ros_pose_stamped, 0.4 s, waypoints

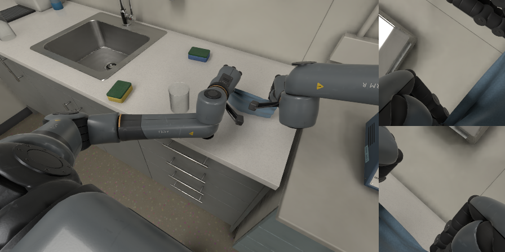R 651 36 114, 42 10 -90, 88 20 43, 0, tips 15 37 125, 23 47 124, 6 47 125, -14 43 56. L 647 188 106, 61 25 -76, -79 9 -61, 0, tips 16 -35 125, 24 -49 124, 6 -48 125, -14 -43 56. Camera 116 37 555, 53 31 -79, 50 -87 0
right_pose: {position: {x: 0.6508, y: 0.0360, z: 0.1143}, orientation: {x: 0.609, y: 0.762, z: 0.172, w: 0.135}}
right_gripper: {position: 0.0000}
right_thumb: {thumb_x: 0.0154, thumb_y: 0.0368, thumb_z: 0.1248}
right_index: {index_x: 0.0235, index_y: 0.0470, index_z: 0.1237}
right_middle: {middle_x: 0.0056, middle_y: 0.0469, middle_z: 0.1248}
right_ring: {ring_x: -0.0136, ring_y: 0.0428, ring_z: 0.0562}
left_pose: {position: {x: 0.6475, y: 0.1881, z: 0.1056}, orientation: {x: -0.662, y: 0.663, z: -0.136, w: 0.322}}
left_gripper: {position: 0.0000}
left_thumb: {thumb_x: 0.0159, thumb_y: -0.0354, thumb_z: 0.1247}
left_index: {index_x: 0.0236, index_y: -0.0486, index_z: 0.1243}
left_middle: {middle_x: 0.0056, middle_y: -0.0482, middle_z: 0.1247}
left_ring: {ring_x: -0.0136, ring_y: -0.0428, ring_z: 0.0563}

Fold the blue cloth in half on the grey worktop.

right_pose: {position: {x: 0.6071, y: 0.0371, z: 0.0907}, orientation: {x: 0.608, y: 0.762, z: 0.173, w: 0.140}}
right_thumb: {thumb_x: 0.0210, thumb_y: 0.0690, thumb_z: 0.1109}
right_index: {index_x: 0.0227, index_y: 0.0339, index_z: 0.1177}
right_middle: {middle_x: 0.0056, middle_y: 0.0337, middle_z: 0.1172}
right_ring: {ring_x: -0.0134, ring_y: 0.0424, ring_z: 0.0565}
left_pose: {position: {x: 0.6032, y: 0.1881, z: 0.0830}, orientation: {x: -0.663, y: 0.663, z: -0.136, w: 0.322}}
left_gripper: {position: 0.0004}
left_thumb: {thumb_x: 0.0203, thumb_y: -0.0680, thumb_z: 0.1102}
left_index: {index_x: 0.0228, index_y: -0.0334, index_z: 0.1176}
left_middle: {middle_x: 0.0056, middle_y: -0.0354, middle_z: 0.1163}
left_ring: {ring_x: -0.0134, ring_y: -0.0424, ring_z: 0.0566}
